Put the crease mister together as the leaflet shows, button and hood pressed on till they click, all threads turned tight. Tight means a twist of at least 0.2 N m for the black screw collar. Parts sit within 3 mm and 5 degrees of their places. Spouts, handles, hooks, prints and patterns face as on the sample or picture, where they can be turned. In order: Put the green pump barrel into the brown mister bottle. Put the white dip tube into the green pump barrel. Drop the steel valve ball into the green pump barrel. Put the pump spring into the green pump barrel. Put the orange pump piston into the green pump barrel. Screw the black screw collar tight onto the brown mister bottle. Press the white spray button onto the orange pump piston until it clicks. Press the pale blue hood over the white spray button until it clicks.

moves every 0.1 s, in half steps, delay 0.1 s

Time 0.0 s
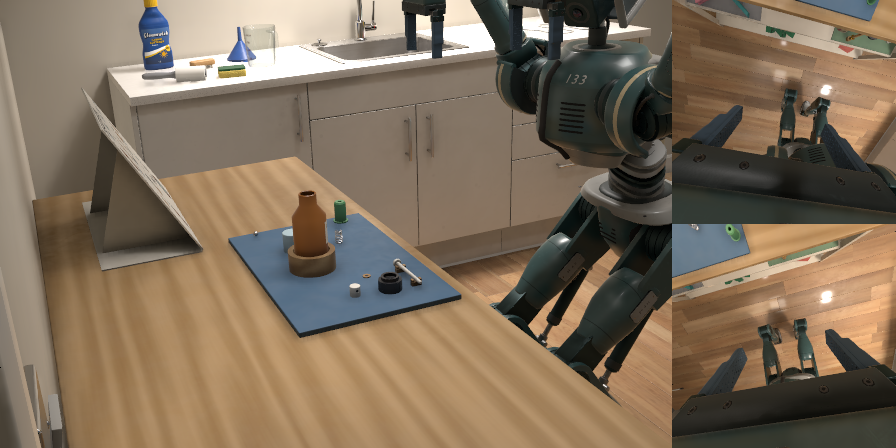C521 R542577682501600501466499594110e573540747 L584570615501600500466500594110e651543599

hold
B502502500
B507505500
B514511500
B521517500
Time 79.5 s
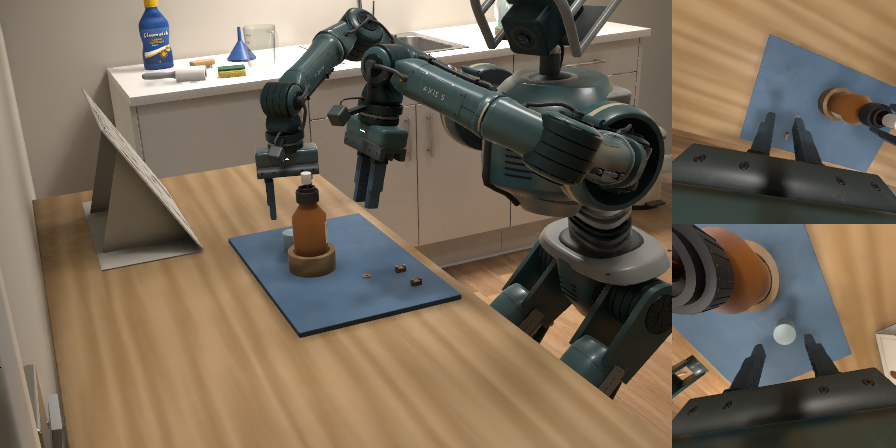C521 R472637605501600501400501491055e506565669 L507615553481598492455499589026e573583510

L525514474
L509506491
hold
hold
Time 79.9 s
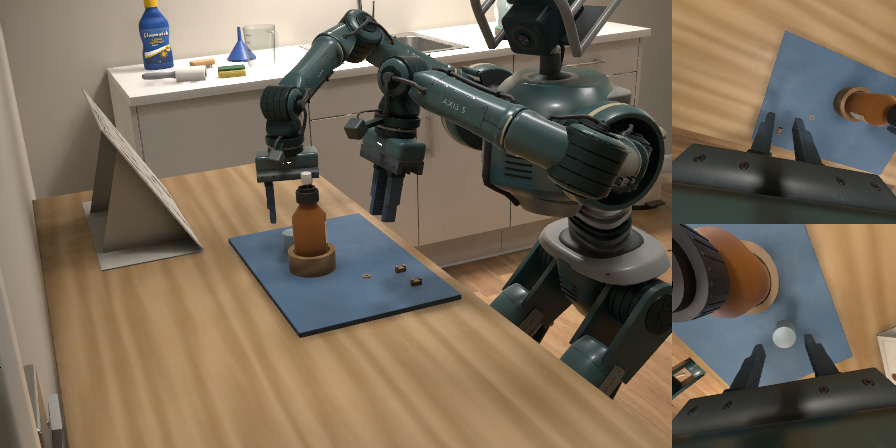C521 R471637605501600500400501491055e506565669 L511617549482598491455499589026e576585507

R502516499498502501500
R500532500498504501490
R500542500500504500500
R500542500
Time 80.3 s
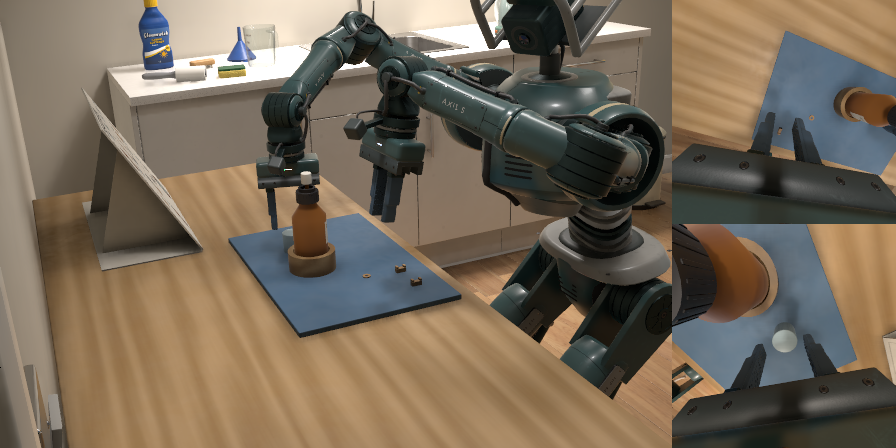C521 R471642605500600500400500494045e505566669 L511617549482598491455500589026e576585507

R502536499
R500526500
hold
R500504500
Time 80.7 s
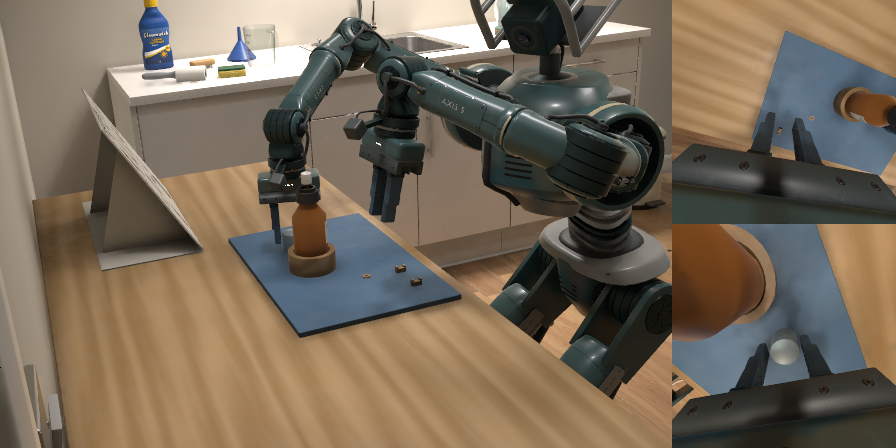C521 R472648605500600500400500494045e504568668 L511617549482598491455500589026e576585507

hold
R500500500500502500483
hold
hold
hold
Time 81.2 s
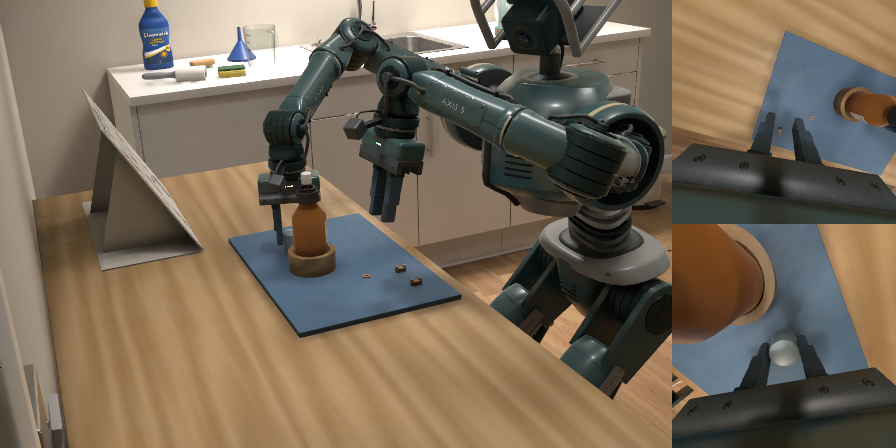C521 R472648605500600500400500495036e504568668 L511617549482598491455500589026e576585507

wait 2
R500488500
R500472500
R499452498
R501436497
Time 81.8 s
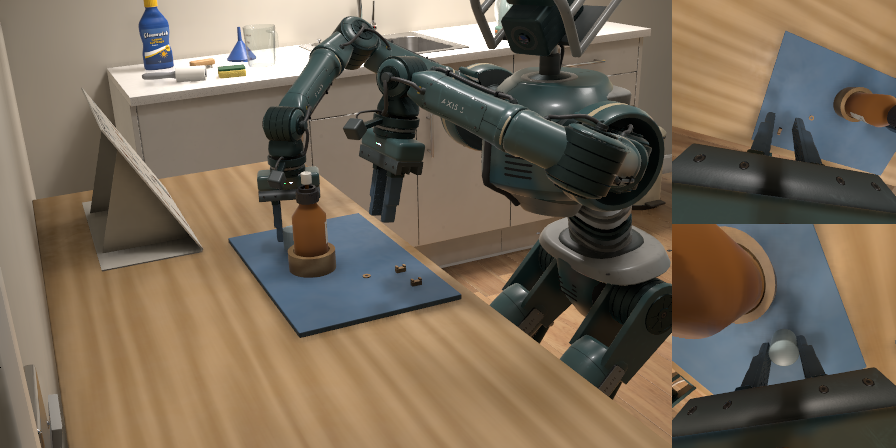C521 R472644605500600500400500495036e505566669 L511617549482598491455500589026e576585507

R504418494
R505404491
R507398483
R509396478501500502500
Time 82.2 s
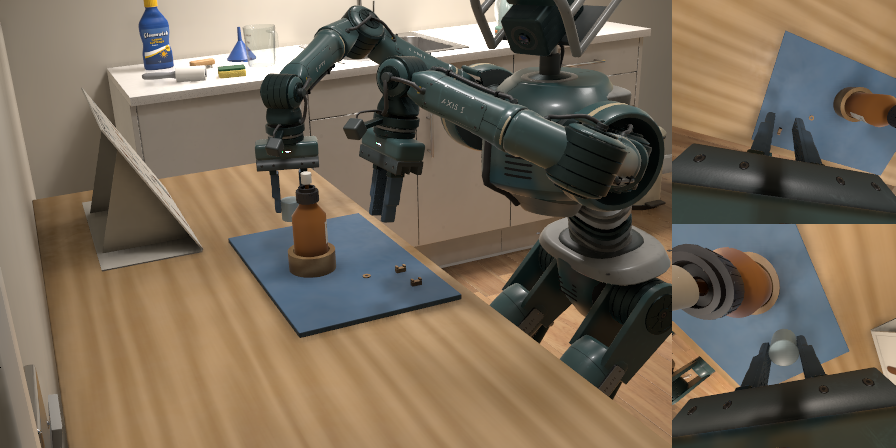C521 R472626603500600500400500495036e509561668 L511617549482598491455500589026e576585507

R514400469
R518406460
R524424444
R529442435
